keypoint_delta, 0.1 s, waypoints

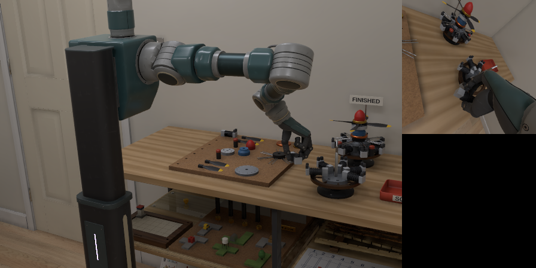R 272 574 1531, -7 100 -7, 99 8 15, 20, tips 15 29 124, 24 63 125, 7 64 125, -10 42 56, -22 42 51. Base. Camera 695, -1 30 95, 100 5 0

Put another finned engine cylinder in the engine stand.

R565492433511502503483500495t502522492i498488496m499490496r500499501l501498501 B500499500
